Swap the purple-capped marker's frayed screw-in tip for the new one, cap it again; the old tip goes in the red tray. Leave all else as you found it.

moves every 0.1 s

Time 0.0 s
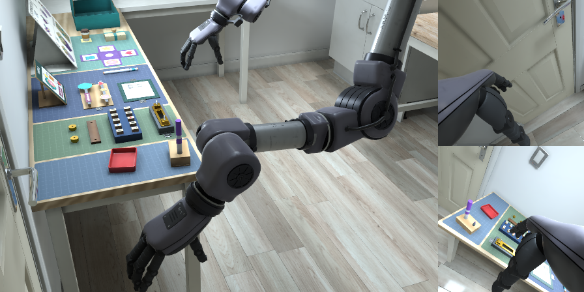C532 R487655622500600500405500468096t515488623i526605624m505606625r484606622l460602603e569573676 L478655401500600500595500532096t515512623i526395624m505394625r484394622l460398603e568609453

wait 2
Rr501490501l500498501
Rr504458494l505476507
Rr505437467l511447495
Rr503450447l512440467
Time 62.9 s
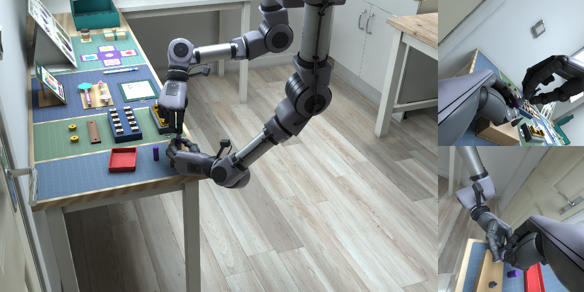C532 R470683566500600500482500402005t515538623i521557625m505557625r489540561l473538556e541631621 L470695565466500594594500534010t515466624i521442625m505441625r488457555l472460551e554631519

R499499502500446499500r500501497l500500498
R499499502500446499500i499493497m500494497l500500498
R499499502500446499500
R499499501500451499500r500501498l500501498
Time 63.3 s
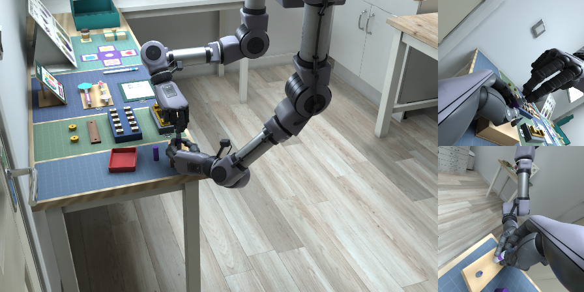C532 R470683567499600500565500424004t515538623i521557625m505557625r488541558l473538554e523633613 L470695565466500594594500534010t515466624i521442625m505441625r488457555l472460551e554631519

R500498500500468499500
hold
R501500501501498499500t502509497i500494498m500496498r500501499l500501499
Rt502508498i500495499m500497499
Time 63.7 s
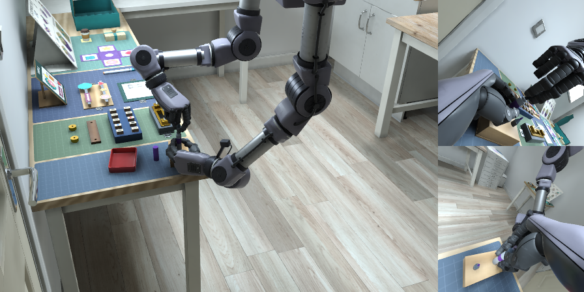C532 R470682567500600500584499445004t515537623i521557625m505556624r488542556l473539552e518632608 L470695565467500594594500533010t515466624i521442625m505441625r488457555l472460551e554631519

Rt502507498l500501499
R500500500500501500500t502509497i500494498m500496499l500501499
R500499500500504500500t502511496i499493497m500495498
R500497500500507500500
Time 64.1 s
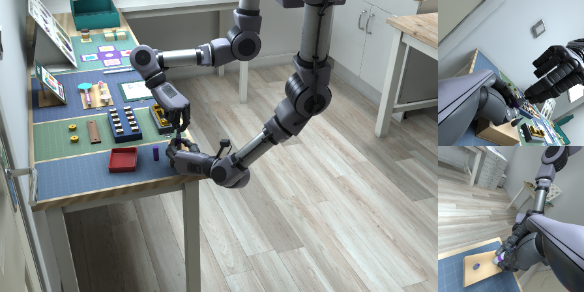C532 R469682567501600500583499444004t515537624i521557625m505557625r488543556l472540551e518632608 L470695565467500594594500533010t515466624i521442625m505441625r488457555l472460551e553631519

R501496501500508500500t501510497m500496498
R501496500500508500500t501511496m500495498
Rt501507498i500495498m500497499
hold
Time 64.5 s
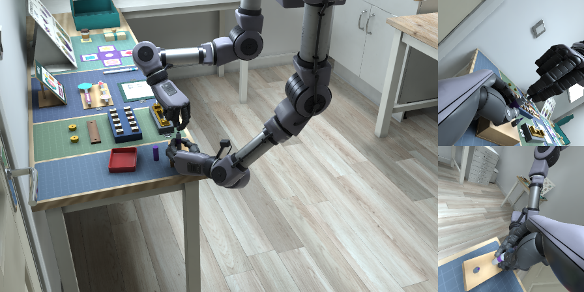C532 R470681567501600500577499436004t515537624i521557625m505557625r488543556l472540551e520633610 L470695565467500594594500533010t515466624i521442625m505441625r488457555l472460551e553631519

hold
R497494500499509500500
R492491500498520500500
R481500500494528500500
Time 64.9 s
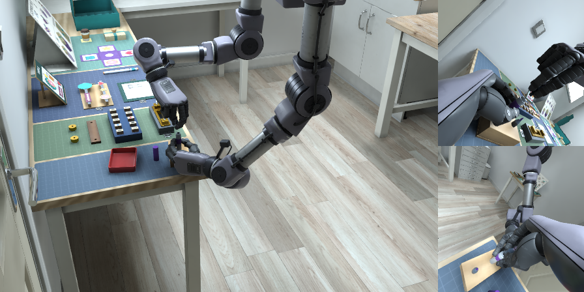C532 R468679567500600499567499426005t515537624i521557625m505557625r488543556l472540551e521633613 L470695565467500594594500533010t515466624i521442625m505441625r488457555l472460551e554631519

R470512498490532500500t501510497i500494498m500496498
R464517498488535500500t501511496i499493498
R463518498487536501500t501512496m500495498
R463519498487536501500
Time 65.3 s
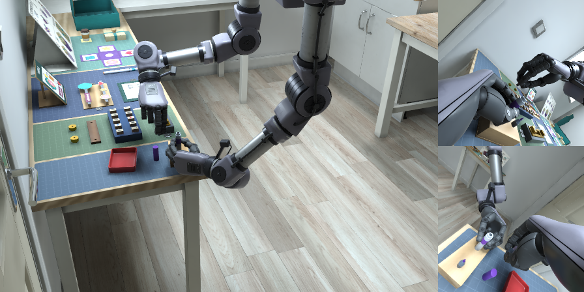C532 R454685565496598483523484404004t515538624i521557625m505557625r488543556l472540551e519632622 L470695565467500594594500533010t515466624i521442625m505441625r488457555l472460551e554631519

R463519498488536501500 Lt503472488m500511494
R463519497488536501500t502511496
R464519497488536502500
R464519497488536502500
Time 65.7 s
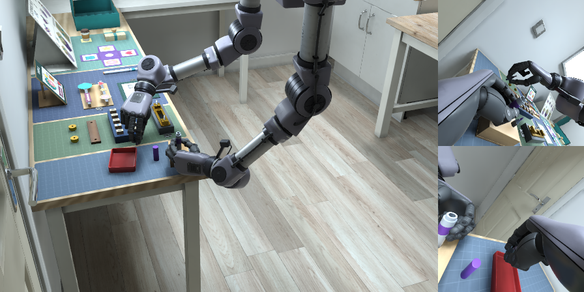C532 R437692564484594470474467409004t515538624i521557625m505557625r488543556l472540551e520632622 L470695565467500594594500533010t515466624i521442625m505441624r488457555l472460551e554631519

R465519497488535502500
R472515497491528501500
R481512497494521501500
R490506499498511501500
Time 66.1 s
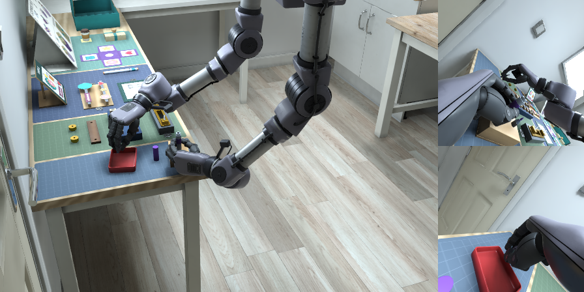C532 R424698563471589466441455433004t515538623i521557625m505557625r488543556l472540551e520633613 L470695565466500594594500534010t515466624i521442625m505441624r488457555l472460551e554631519

hold
Rt501509497m500497498
R501501499t501506498i500494498m500498499
hold
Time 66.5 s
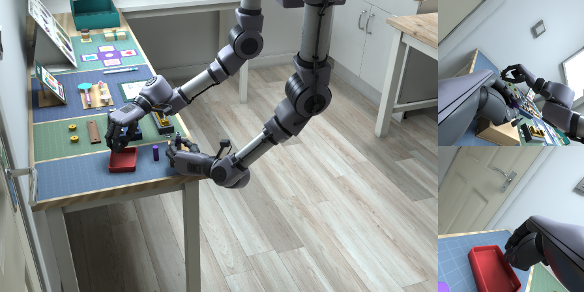C532 R424699563469589467439455435004t515538624i521557625m505557625r488543556l472540551e520633612 L470695565466500594594500534010t515466624i521442625m505441624r488457555l472460551e553631519

R501501500500501500500
R505505502t501507498
R509510504
R508515504
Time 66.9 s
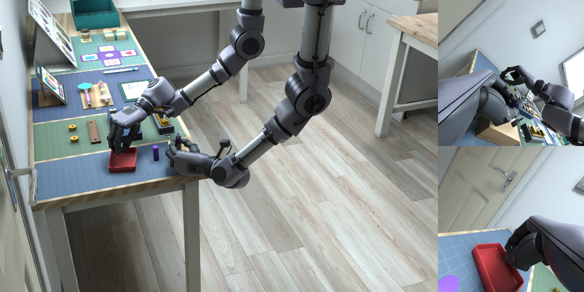C532 R426701564469589467438455436005t515537624i521557625m505557625r488543556l472540551e521633612 L470695565467500594594500533010t515466624i521442625m505441624r488457555l472460551e553631519

R503516501
R499513500
R500510500
hold
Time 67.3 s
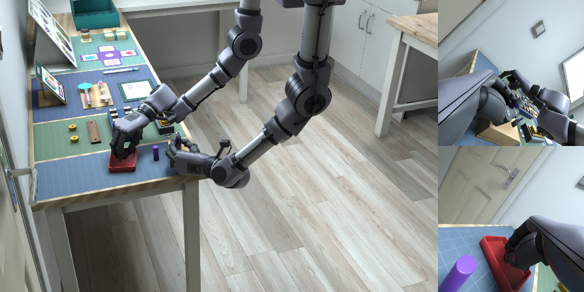C532 R426707564469589467438455436005t515537624i521557625m505557625r488543556l472540551e519633610 L470695565466500594594500534010t515466624i521442625m505441624r488457555l472460551e553631519

hold
hold
hold
Rt500504499i500497499m500499500
Rt500501500i500499500m500499500
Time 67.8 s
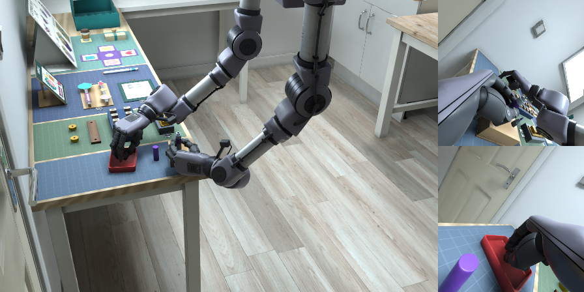C532 R426707564469589467438455435005t515537624i521557625m505557625r488543556l472540551e519633610 L470695565467500594594500533010t515466624i521442625m505441624r488457555l472460551e553631519

Rt500499500i500501500m500501500
Ri500501500
Rt500499500i500501500m500502500
Rt500499500i500502500
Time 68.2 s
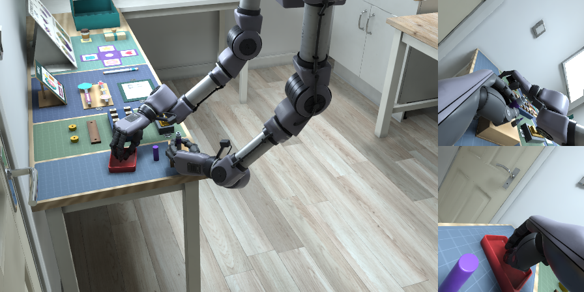C532 R426707564469589467438455435008t515535624i521558626m505558625r488543556l472540551e519633610 L470695565467500594594500533010t515466624i521442625m505441624r488457555l472460551e553631519

Rt500495500i501506500m500506500
Rt500495500r500498505l500499504
Rr500497506l501497505
Rr500498508l501498506
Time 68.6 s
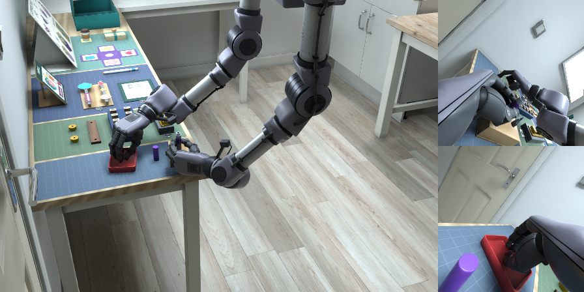C532 R426707564469589467438455435018t515531624i522564626m505564625r488541558l472539553e519633610 L470695565467500594594500533010t515466624i521442625m505441624r488457555l472460551e553631519

Rl500499505
Rr500500504
R500494500
R500482500l500500501
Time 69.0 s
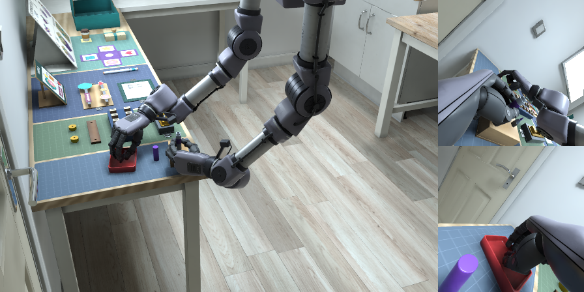C532 R426706564469589467438455436019t515530624i522564626m505564625r489540566l473538559e520633610 L470695565467500594594500533010t515466624i521442625m505441624r488457555l472460551e553631519

R509476503502500498500
R524476508505502494500
R538480512508504491500
R544484514509504489500
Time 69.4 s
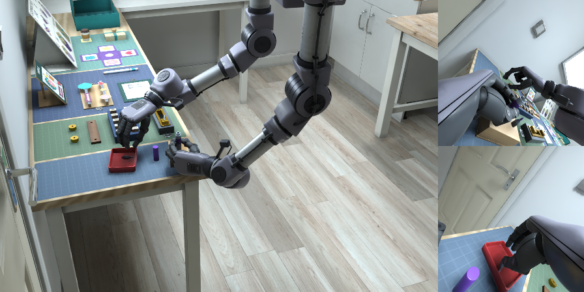C532 R436696567475594475433465435019t515530624i522564626m505564625r489540566l473538559e533632618 L470695565467500594594500533010t515466624i521442625m505441624r488457555l472460551e553631519

R545487515509504488500
R545488516509505488500
R546488516510505488500
R544488515510504488500
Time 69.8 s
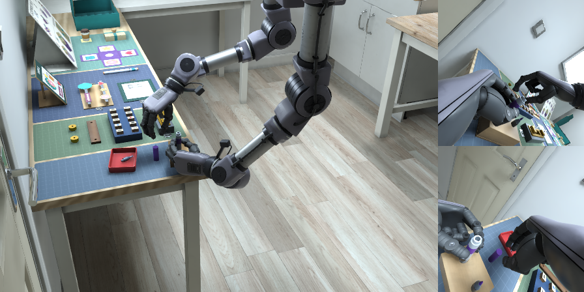C532 R455691574489599490424485436019t515530624i522564626m505564625r489540566l473538559e548629627 L470695565467500594594500533010t515466624i521442625m505441624r488457555l472460551e553631519

R537493512509504489500
R525502508506503493500
R514506504502501496500
R506504502
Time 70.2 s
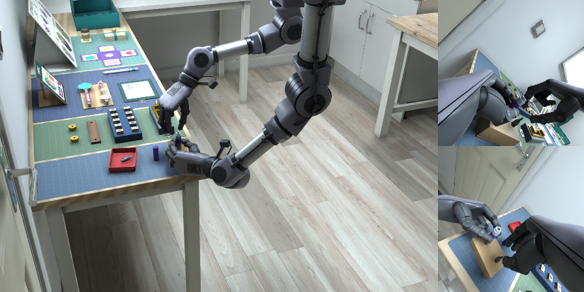C532 R467690578499600499421499439019t515530624i522564626m505564625r489540566l473538559e556626629 L470695565467500594594500533010t515466624i521442625m505441624r488457555l472460551e553631519

hold
hold
hold
R502511500501500500500
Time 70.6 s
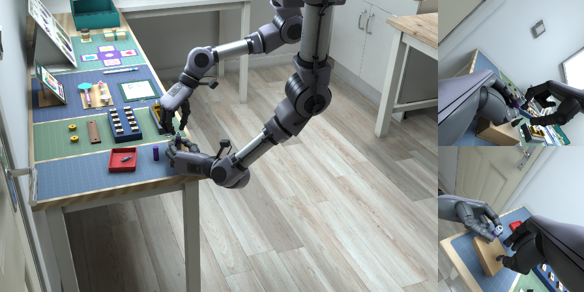C532 R467691578500600499421499439019t515530624i522564626m505564625r489540566l473538559e556626629 L470695565467500594594500533010t515466624i521442625m505441624r488457555l472460551e553631519

R504522500
R504525500501500499500
R501522500
R500513500
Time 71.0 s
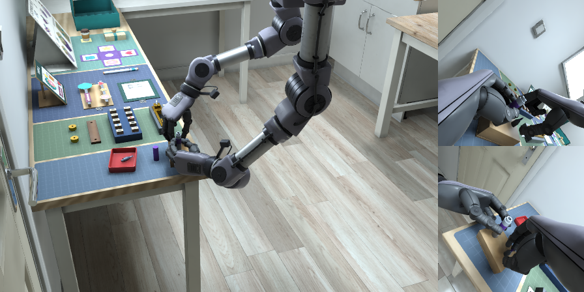C532 R468700579501600501421501439019t515530624i522564626m505564625r489540566l473538559e555627627 L470695565466500594594500534010t515466624i521442625m505441624r488457555l472460551e553631519

hold
Rt500499500 Lt502472488m500510495
hold
Rt500501501i500498500m500498500
R500501500500500501500t501504500i499494500m500495500
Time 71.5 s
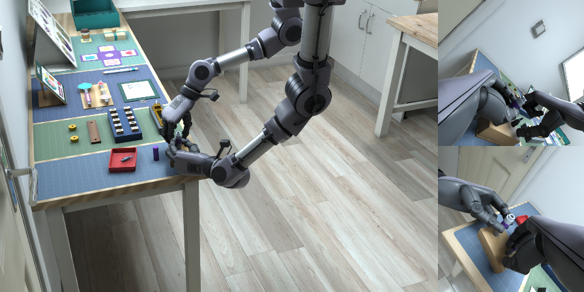C532 R468701578500600501421501439019t514530625i522564626m505563625r489540566l473538559e555627626 L470695565467500594594500533010t515466624i521442625m505441624r488457555l472460551e554631519

Rt501505500m500495500
Rt500505500i499494500m500495500
R501501501500500500500t500504500i499493499m500495500
Rt500504500i499493499m500495500
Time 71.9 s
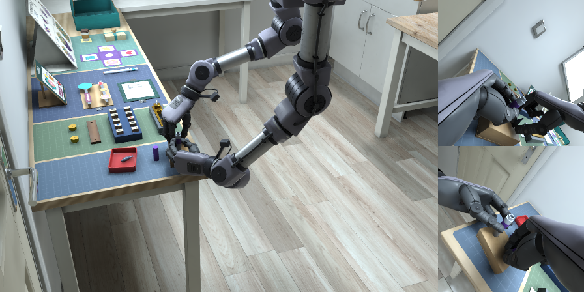C532 R468701578499600500421500439007t515535625i521557626m505557626r489540566l473538559e555627626 L470695565467500594594500533010t515466624i521442625m505441624r488457555l472460551e554631519

Rt500500499m500494500
Rt500504499i500497499m500498499
Rt501510497i500495498m500497498r500500498l500500498
Rt502516495i500494497m500495496r500500497
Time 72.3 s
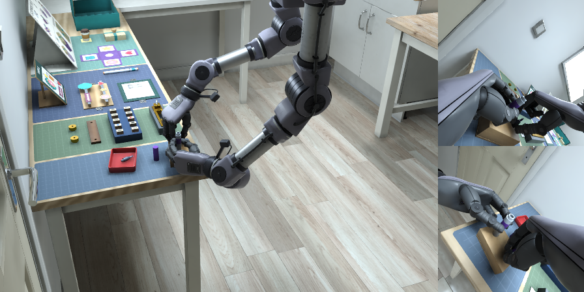C532 R468701578499600500421500439005t515536624i521556626m505556626r489540565l473538558e555627626 L470695565467500594594500533010t515466624i521442625m505441624r488457555l472460551e554631519

Ri499493497r500500497l500500497
Rt501514495i499491497m500493497r500500497
R500500500r500500497l500500498
R500498500r500500497l500500498
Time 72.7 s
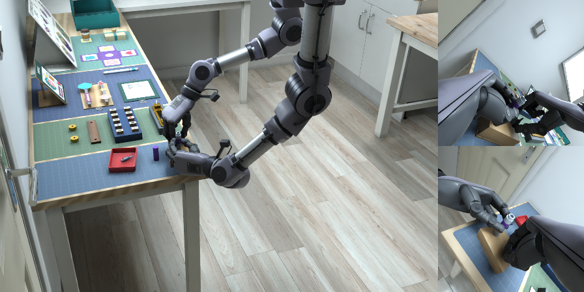C532 R468701579500600500421500439004t515537624i521556626m505556625r489540561l473538556e555627626 L470695565467500594594500533010t515466624i521442625m505441624r488457555l472460551e554631519

R500487500
R500474499500499500500r500501497l500501498
R501468496500494500500
R501469492500486500500r500501498l500501498
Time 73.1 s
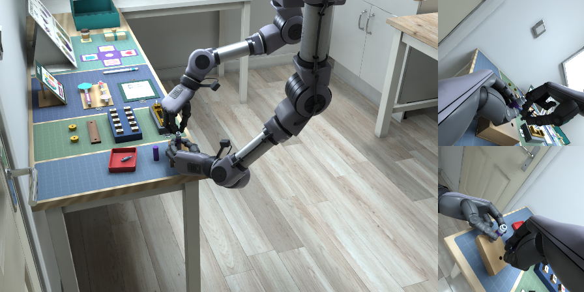C532 R468692578499600500423500436004t515537624i521555626m505556625r488541558l473538554e556626628 L470695565467500594594500533010t515466624i521442625m505441624r488457555l472460551e554631519

R500474490500476500500
R500480490500467500500r500501499l500501498
R501484489499463500500
R501484488499462499500
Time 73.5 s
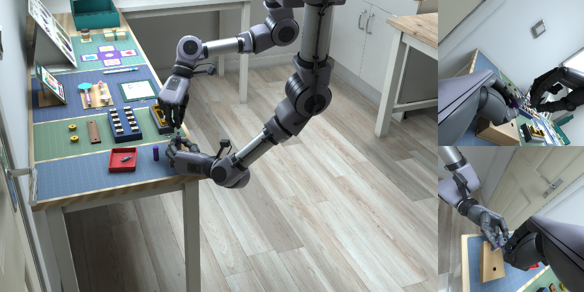C532 R469682573499600500463500407004t515537624i521555626m505556625r488542557l472539551e549628629 L470695565466500594594500534010t515466624i521442625m505441624r488457555l472460551e554631519

R500484488500462499500
R500486488500461499500
R501489489499462499500
R501493490499466499500
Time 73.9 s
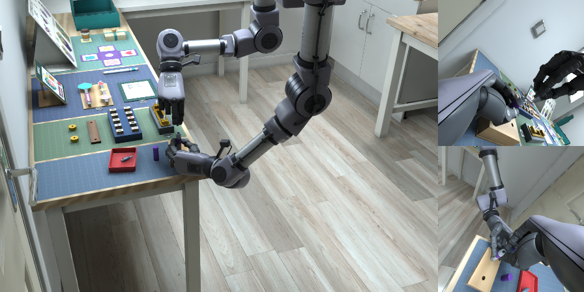C532 R469677568499600500517500401004t515537624i521555626m505556625r488542556l472539551e536632624 L470695565466500594594500534010t515466624i521442625m505441624r488457555l472460551e554631519

R500502492500478500500
R500510493500491500500 Lt504472488m500510496
R501510496500498499500
R500504498
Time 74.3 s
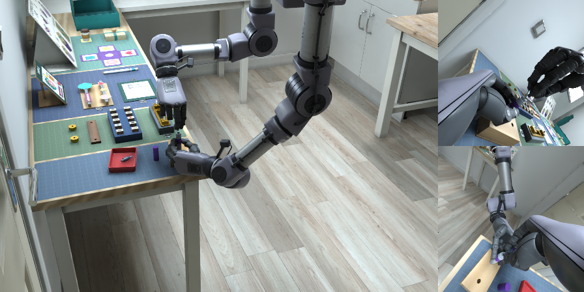C532 R470680566499600500530500405004t515537624i521555626m505556625r488542556l472539551e532632618 L470695565466500594594500534010t515466624i521441625m505441625r488457555l472460551e554631519

hold
hold
R501502500498500500500
R501504500496500500500
R501504500
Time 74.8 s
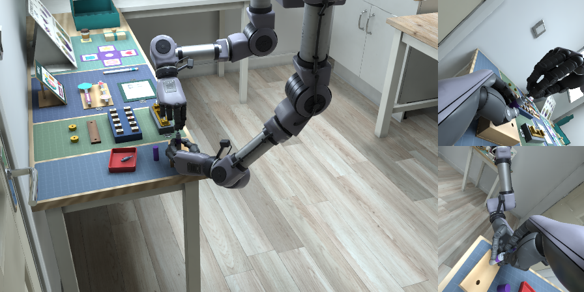C532 R470680566499600497530497405004t515537624i521555626m505556625r488542556l472539551e532632619 L470695565467500594594500533010t515466624i521441625m505441625r488457555l472460551e554631519

hold
hold
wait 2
R500501500
R500502500
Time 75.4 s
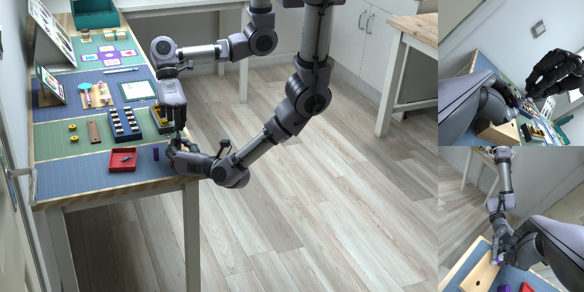C532 R470681566499600496530496405004t515537624i521555626m505556625r488542556l472539551e532632619 L470695565467500594594500533010t515466624i521441625m505441625r488457555l472460551e554631519

R500503500
hold
R500502500
R500503500
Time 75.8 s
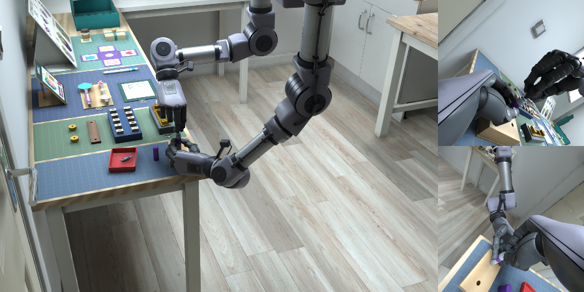C532 R470682566499600496530496405004t515537624i521555626m505556625r488542556l472539551e532632619 L470695565467500594594500533010t515466624i521441625m505441625r488457555l472460551e554631519

R500503500
R500502500
R500501500
hold
hold
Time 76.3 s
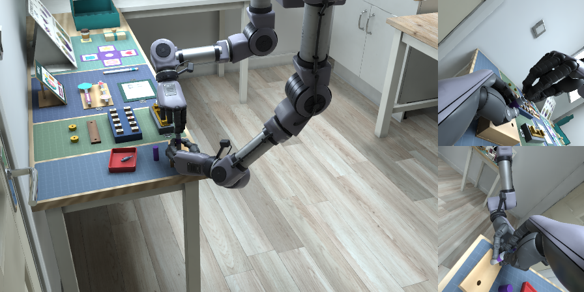C532 R470683566499600496530496405004t515537624i521555626m505556625r488542556l472539551e532632619 L470695565466500594594500534010t515466624i521441625m505441625r488457555l472460551e553631519

R500500500500511500500
R500500499501524500500
R502501499501535500500
R501501499501542500500
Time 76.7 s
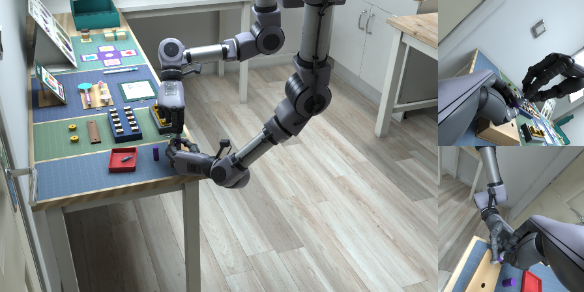C532 R469683566498600497500497400004t515537624i521555626m505556625r488542556l472539551e539631621 L470695565467500594594500533010t515466624i521441625m505441625r488457555l472460551e553631519

R501501499501545499500
R500500499501545499500
R499501499501544499500
R499501500501542499500
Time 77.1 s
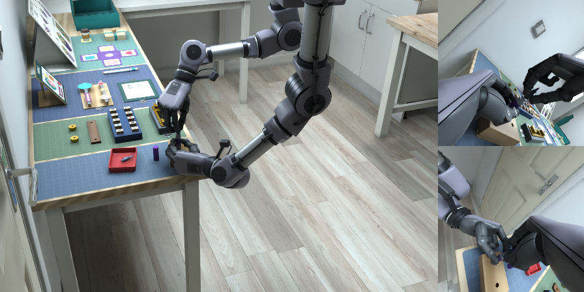C532 R469683565500600499440499420004t515537624i521555626m505555625r488542556l472539551e555628617 L470695565467500594594500533010t515465624i522441626m505441625r488457555l472460551e553631519

R500500500501527500500
R501500500501511501500
hold
R500501500500500500500
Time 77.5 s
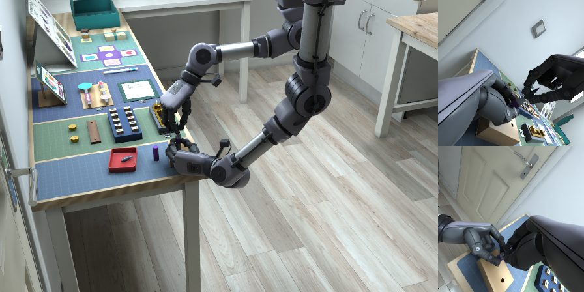C532 R469683565500600500422500438004t515537624i521555626m505555625r488542556l472539551e561625612 L470695565467500594594500533010t515465624i522441626m505441625r488457555l472460551e553631519

hold
hold
R500500500500499500500t501510497i500494498m500495497r500501499l500501500
R500500500500498500500t500503499i500498499m500498499r500501500
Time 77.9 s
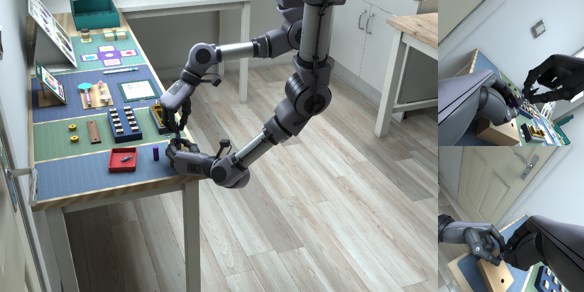C532 R469683565500600500422500437004t515536624i521555626m505555625r488542556l472540551e561625612 L470695565467500594594500533010t515465624i522441626m505441625r488457555l472460551e553631519

R500501500500496500500t500499500i500501500m500501500r500499500l500499500
R500501500500491500500r500499501l500499500
R501501501500476500500i500501500m500501500 Lm500511495
R501501501500460500500t500499500i500501500m500501500
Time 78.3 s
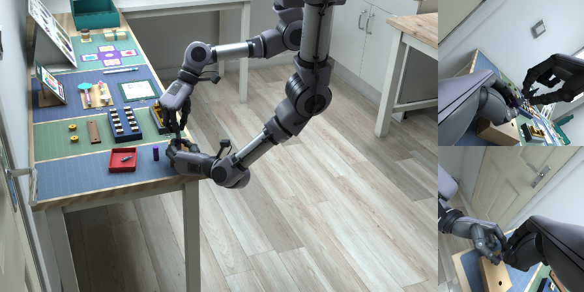C532 R470683565499600500440500420008t515535624i521557626m505557625r488542557l472539551e557627616 L470695565467500594594500533010t515465624i521441625m505441625r488457555l472460551e554631519

R500500502500452500500t500497500i500503500m500504500
R500500501500450499500t500496500i500503500m500505500
R500500501500450499500t500498500
R499500501499450499500t500500499i500502500r500500501l500500501
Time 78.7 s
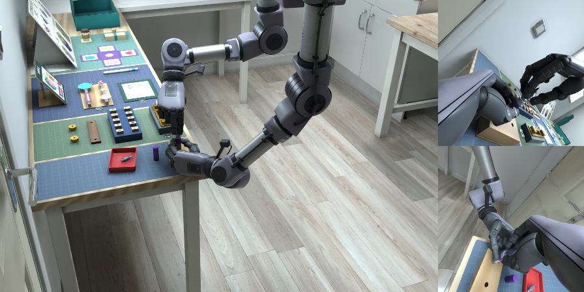C532 R470683566499600500509500400015t515531624i522560626m505562625r488542557l472539551e540631620 L470695565466500594594500534010t515465624i521441625m505441625r488457555l472460551e554631519

R499500502500449499500t500501500i500502500r500499505l500499504
R499499501500450499500r500499505l500498505
R499499500500450499500r500499506l500499505
R499500500500454499500r500499504l500500504
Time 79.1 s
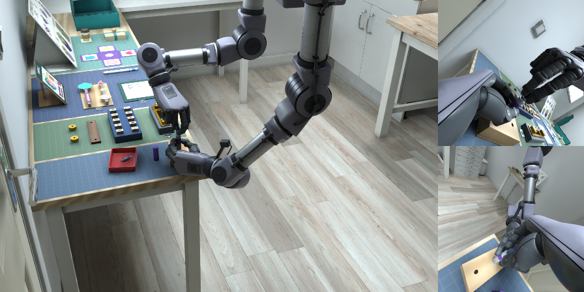C532 R469683566499600500573500432015t515532624i522562626m505562625r489541563l473538557e523633612 L470695565466500594594500534010t515465624i521441625m505441625r488457555l472460551e554631519

R499499500500471499500r500499503l500500503
Rr500500502
R500500500501498499500
hold
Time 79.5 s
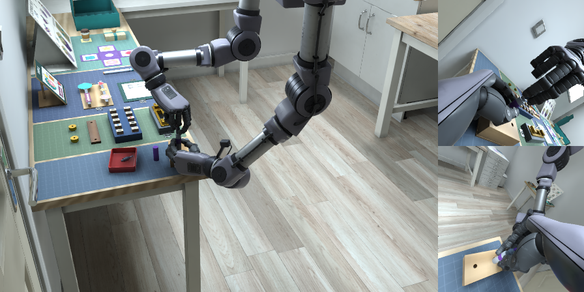C532 R469683566500600500584500446015t515532624i522562626m505562625r489540566l473538559e518632607 L470695565466500594594500534010t515465624i521441625m505441625r488457555l472460551e554631519

hold
Rt500501500i500497500m500498500
Rt500505500i499493500m500495500
R500500500500501500500m500495500
